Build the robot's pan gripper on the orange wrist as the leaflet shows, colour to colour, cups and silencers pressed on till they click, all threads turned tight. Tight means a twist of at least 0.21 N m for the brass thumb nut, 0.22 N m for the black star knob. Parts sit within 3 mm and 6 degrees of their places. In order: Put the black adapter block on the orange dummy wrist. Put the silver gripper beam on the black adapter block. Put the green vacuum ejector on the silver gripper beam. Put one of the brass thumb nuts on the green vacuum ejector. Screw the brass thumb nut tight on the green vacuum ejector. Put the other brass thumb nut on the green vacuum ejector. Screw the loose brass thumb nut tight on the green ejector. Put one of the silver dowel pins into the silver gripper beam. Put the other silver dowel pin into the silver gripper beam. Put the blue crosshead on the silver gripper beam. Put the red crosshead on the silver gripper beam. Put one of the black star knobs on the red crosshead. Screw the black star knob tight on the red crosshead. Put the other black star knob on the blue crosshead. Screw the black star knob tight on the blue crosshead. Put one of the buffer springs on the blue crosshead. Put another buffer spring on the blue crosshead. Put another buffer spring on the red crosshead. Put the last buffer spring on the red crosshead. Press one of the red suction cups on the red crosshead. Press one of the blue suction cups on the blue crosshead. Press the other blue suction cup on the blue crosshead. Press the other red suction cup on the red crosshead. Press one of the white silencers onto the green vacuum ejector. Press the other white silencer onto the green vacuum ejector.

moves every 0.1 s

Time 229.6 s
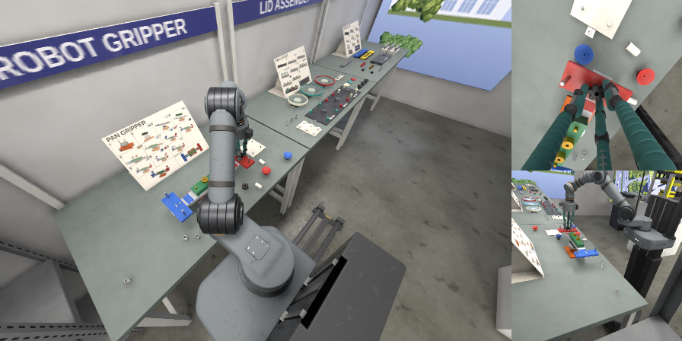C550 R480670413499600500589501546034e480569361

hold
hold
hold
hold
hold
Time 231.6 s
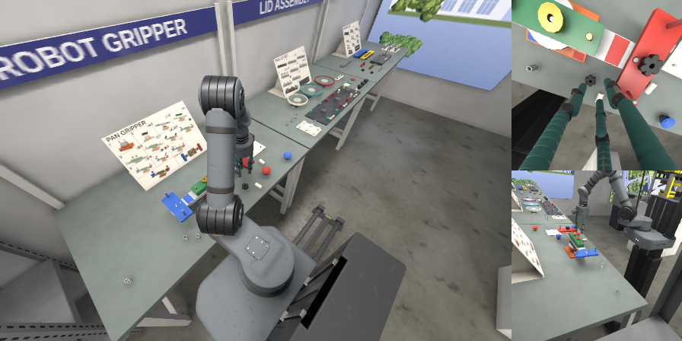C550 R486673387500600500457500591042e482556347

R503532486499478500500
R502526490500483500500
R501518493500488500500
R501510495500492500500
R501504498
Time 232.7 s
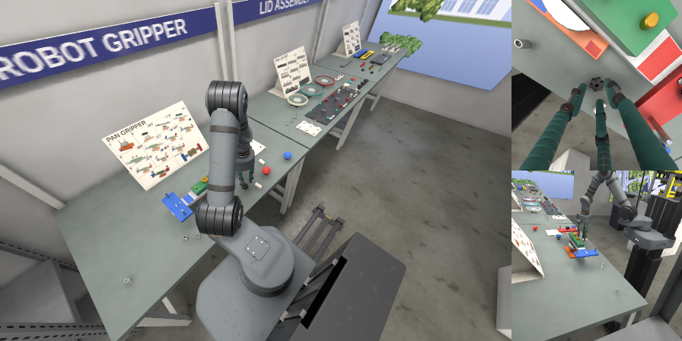C550 R487687383500600500436500577042e483561353

R500520500
R500517501
R500515500
R500513500
R500508500
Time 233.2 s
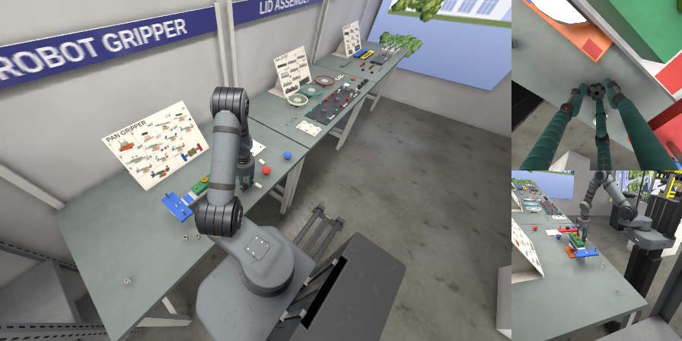C550 R487695383500600500436500577042e484568358

hold
hold
R500499500500500500476
hold
hold
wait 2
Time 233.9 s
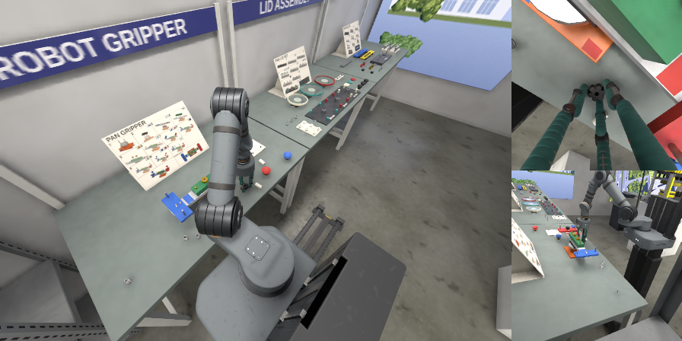C550 R487695383500600500436500577034e484568359

hold
hold
hold
hold
hold
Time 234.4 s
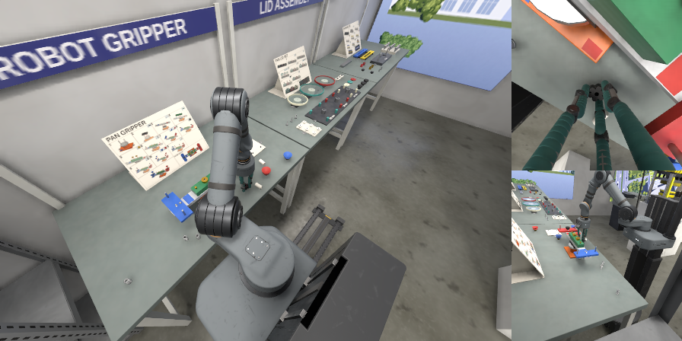C550 R487695383500600500436500577029e484568359

hold
hold
R497489498500498500500
R494478496500493500500
R487474492500481500500
R482477489500469500500
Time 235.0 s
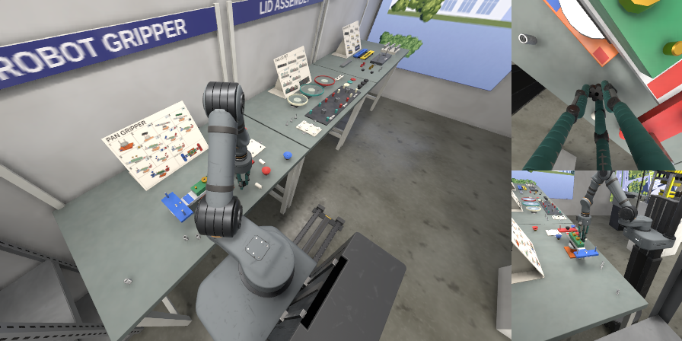C550 R483687380500600501422499562028e481562353

R478478487499463500500
R476478485499461500500
R475478485499460500500
R475478485499460500500
R476479485499460500500
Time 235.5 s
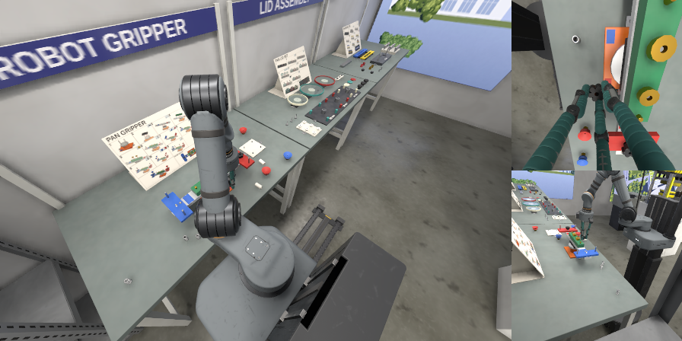C550 R471676373500600501400500500028e474553341

R476479485499460500500
R475479485499460500500
R475480485499461500500
R476481485499461500500
R475482485499460500500
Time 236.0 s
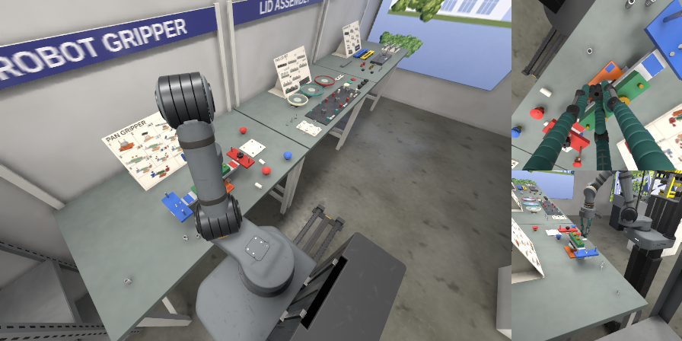C550 R456663364501600500433501426028e469547327

R475486485499461501500
R474489485500460501500e492497484
R475494486500461500500
R476497486500460500500
R476500486499460500500
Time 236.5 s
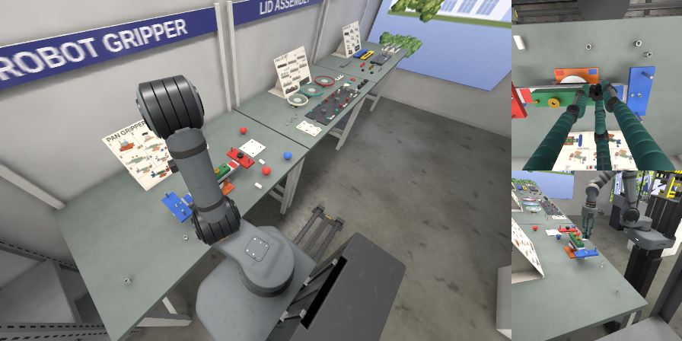C550 R443659356500600501504501400028e465545319

R476502486499461500500
R476503485500461500500
R475503485500460501500
R476503485499461501500
R476503486499461500500
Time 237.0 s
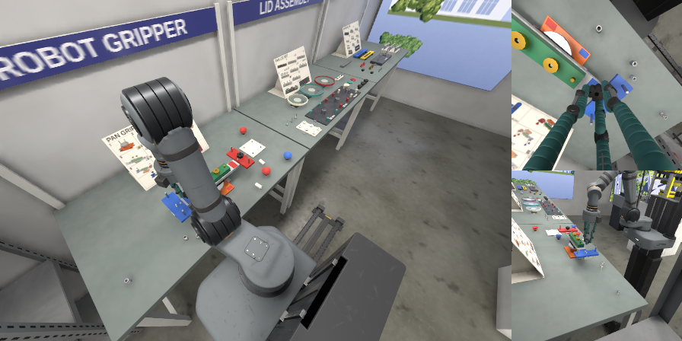C550 R430661348500600500571500430028e459546318

R476504486500461500500
R477504486500463501500
R479502487500467501500
R482502489500471501500
R486502492499477500500
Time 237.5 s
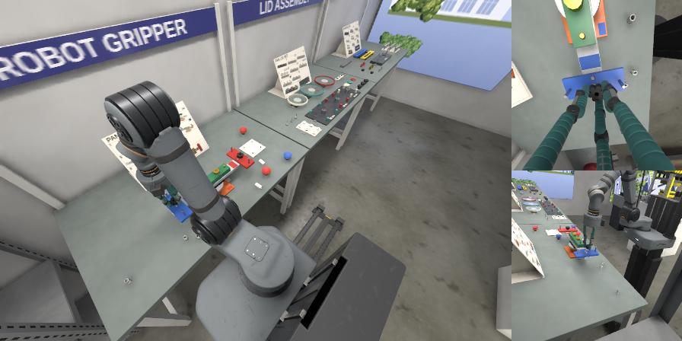C550 R419662341500600501598500481028e453547317

R489502494499482500500
R492501496500488500500
R495500497500493501500
R498500498500496501500
hold
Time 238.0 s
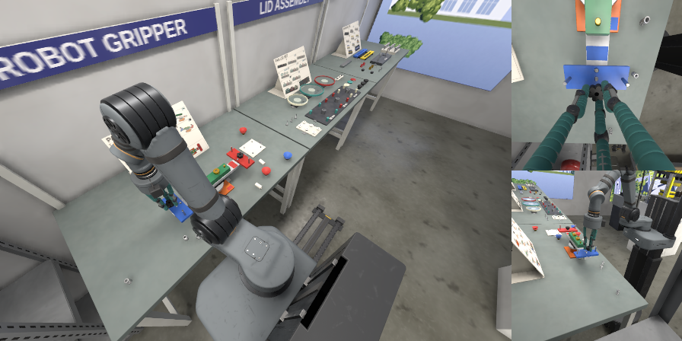C550 R416663339500600500600500503028e451548317

hold
hold
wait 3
R504503505
R508507510
R507509508
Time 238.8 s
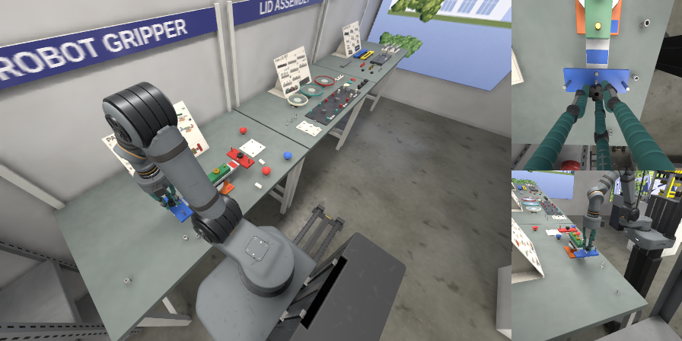C550 R417664341500600500600500503028e452548319

R503508504
R500506500
R499505499
R500505500
R500505501
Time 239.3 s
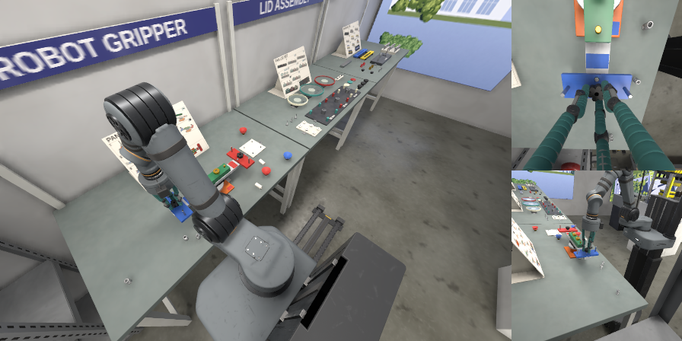C550 R418668342500600500600500503028e450550320

R500503500
hold
hold
R500501500500524500500
R500501500500549500500
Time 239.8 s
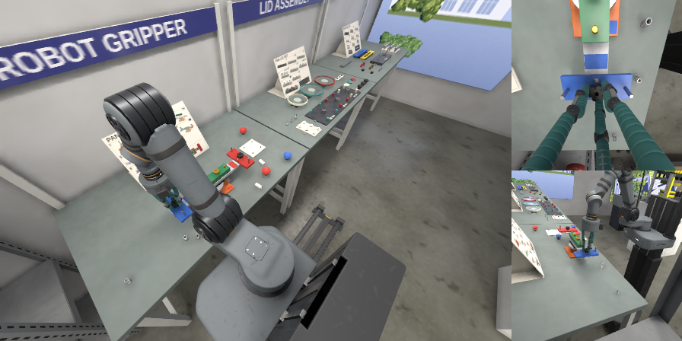C550 R418669342500600500599500488028e449550320

R500501500500558500500
R500501500500559500500
R500501500500559501500e496502491
R500501500500559501500
R500501500500559500500
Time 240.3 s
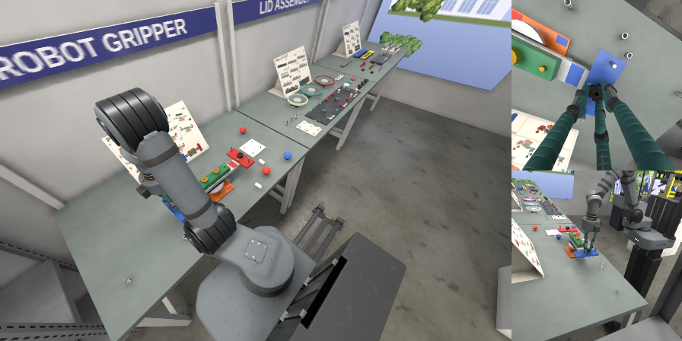C550 R418668342500600500545500411028e447550317

R501501500500559501500
R501501500500558501500
R501501500500558500500
R501501500500560500500
R501501500500560501500
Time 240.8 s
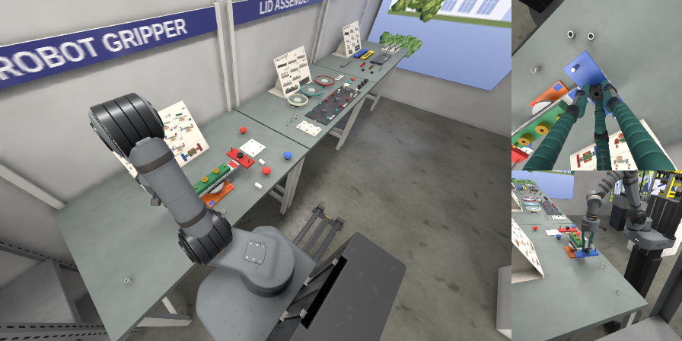C550 R418669342500600500432500427028e446551314

R501501500500558501500
R501501500500558501500
R501501500500559501500
R501501500500559501500
R501501500500559501500
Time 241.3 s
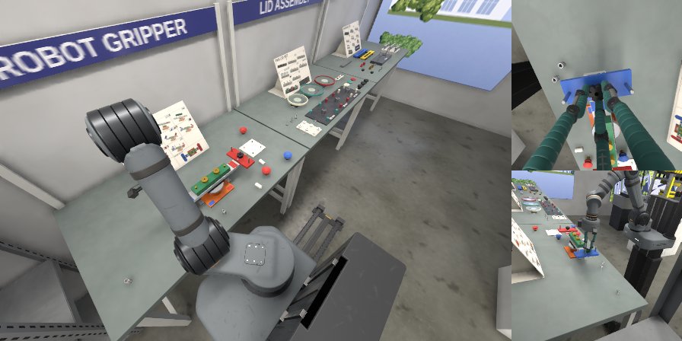C550 R418669342500600500404500528028e445552312

R501501500500558501500
R501501500500559501500
R501501500501559500500
R501501500501559500500
R501501500500559501500
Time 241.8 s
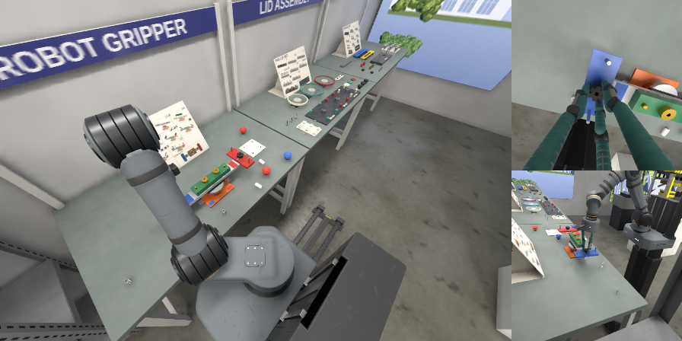C550 R418669342500600500481500598028e444554310

R501501500500559500500
R501501500501554500500
R501501500500534500500
hold
R501501500501502500500
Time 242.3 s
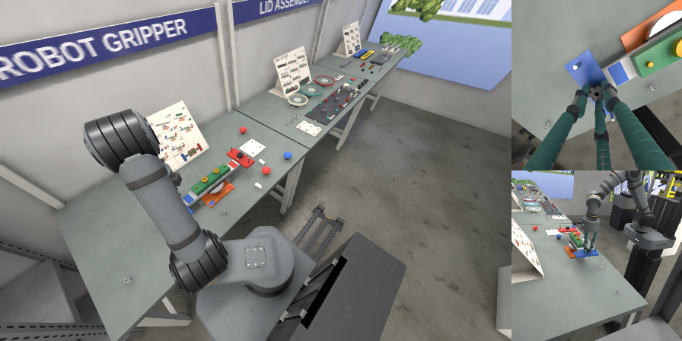C550 R418669342500600500552500585028e444555309

hold
hold
R501501500500500500514
hold
hold
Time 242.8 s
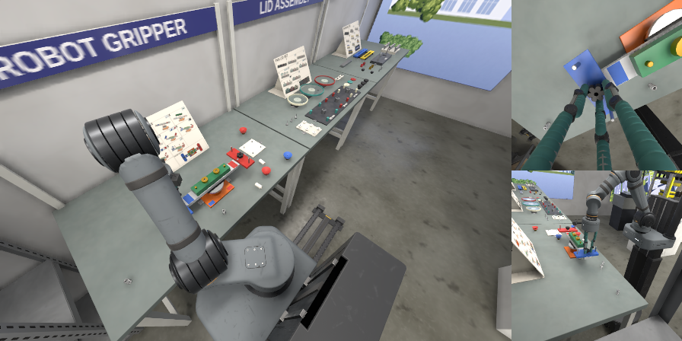C550 R418669342500600500553501585038e444555309

hold
R500499500
hold
R500500500500496500500
R500500500500477500500
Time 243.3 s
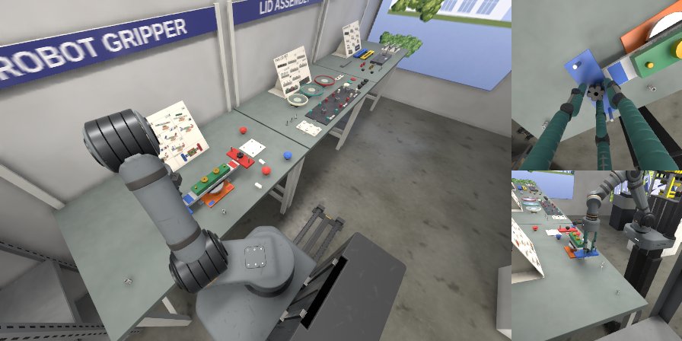C550 R418669342500600500547500588043e444555309

R500500500500456500500
R500500501500446500500
R500500501500444500500
R500500500500445500500
R500500500500444500500
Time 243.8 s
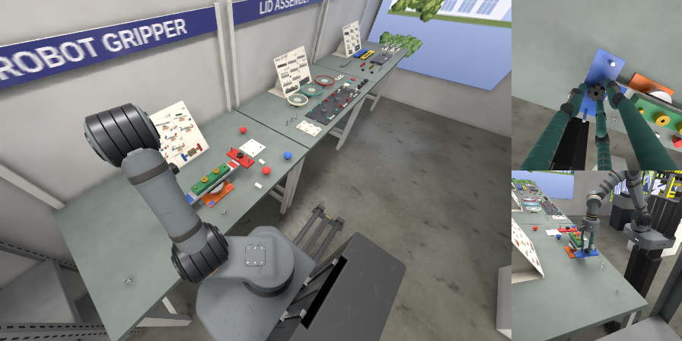C550 R418669342500600500450500586043e444553310

R500500500500445500500
R499500500500445500500
R500500500500445500500e500499501
R500500500500445500500
R500500499500445500500
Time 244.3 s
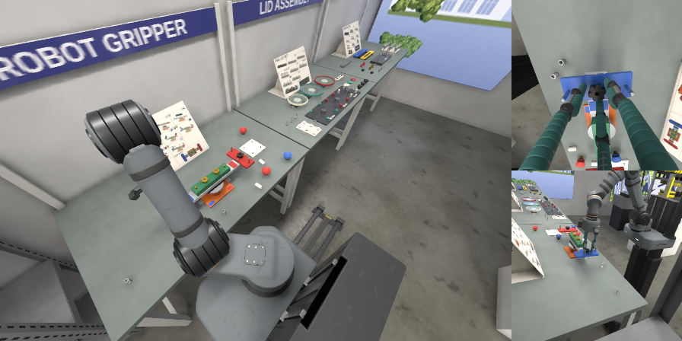C550 R418669342500600500400500499043e445552312

R500501500500446500500
R500500501500445500500
R500500500500444499500
R500500500500445499500
R500500500499445500500
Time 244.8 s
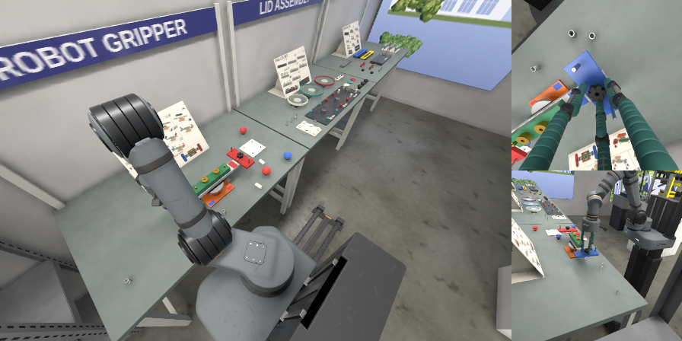C550 R418669342500600501451501413043e446551314

R500500500499445500500
R500500500500444500500
R500500500500445500500
R500500500500445500500
R500500500500445500500
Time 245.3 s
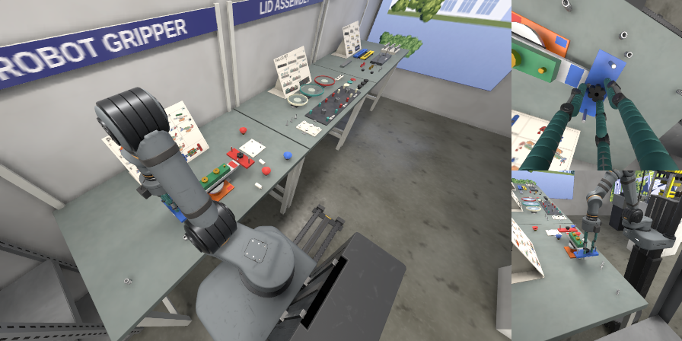C550 R418669342499600500552501415043e447550317

R500500500500449500474
R500500500500469500500
R500500500500489500500
hold
hold
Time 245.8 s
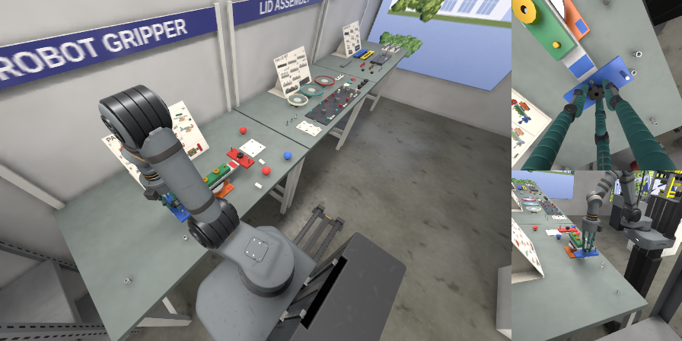C550 R418669342499600500581501441035e448550319

hold
R500500500500504499500
R500500500500525500500
R500500500500548500500
R500500500499557500500
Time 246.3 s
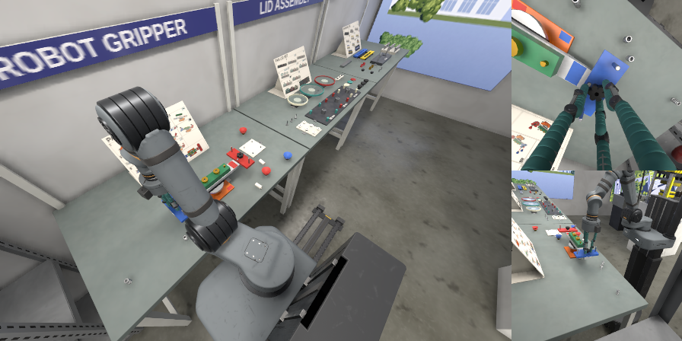C550 R418669342500600500544500410034e447550318

R500500500500559501500
R501500500500560500500
R501500500499559501500e497503493
R501500500500559501500
R501500500500558501500
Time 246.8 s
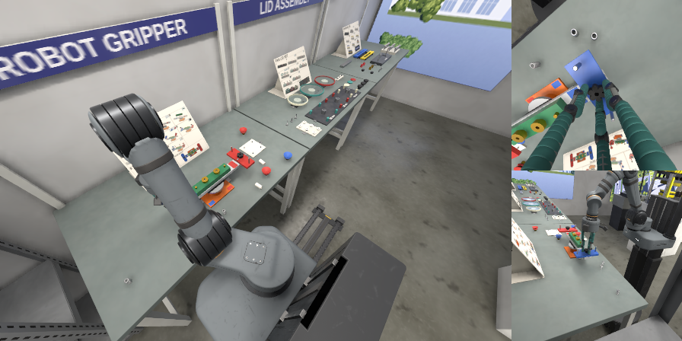C550 R418669342500600500438500421034e446551315

R501500500500559501500
R501500500500559500500
R501500500500560501500
R501500500500559501500
R501500500500559500500
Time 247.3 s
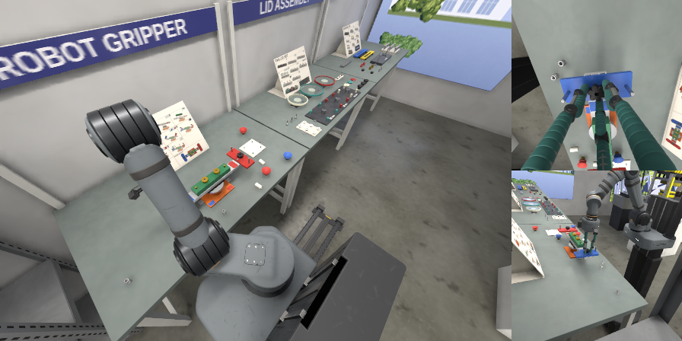C550 R418669342500600500401500511034e445552312

R501500500500559500500
R501500500501559500500
R501500500501559500500
R501500500500559500500
R501500500500559500500
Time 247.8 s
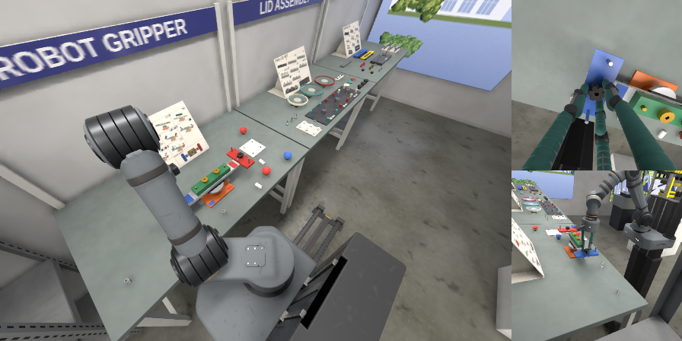C550 R418669342500600499466500594034e444554310

R501500500501560500500
R501500500500559500500
R501500500500559500500
R501500500501555500500
R501500500500534500500
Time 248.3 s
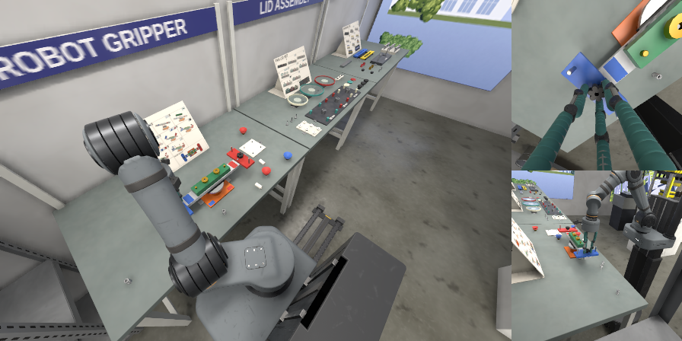C550 R418669342500600500573500568034e444555308

hold
hold
hold
R501500500501500500510
R501500500500500500509
hold
